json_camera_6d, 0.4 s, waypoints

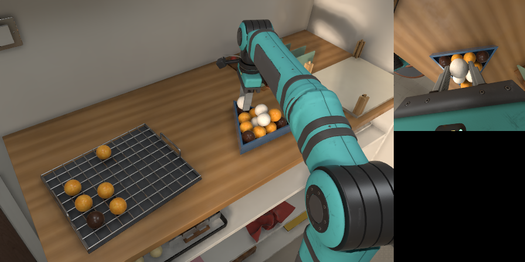R 150 -93 1045, -3 73 69, -11 -68 72, 42. Camera 781, 2 -73 -69
{"arm": {"position": [0.150, -0.093, 1.045], "rotation": [-0.993, 0.054, -0.103, -0.112, -0.684, 0.721], "gripper": 0.042}}

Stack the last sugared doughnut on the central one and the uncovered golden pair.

{"arm": {"position": [0.181, -0.094, 1.062], "rotation": [-0.994, 0.061, -0.096, -0.112, -0.686, 0.719], "gripper": 0.042}}
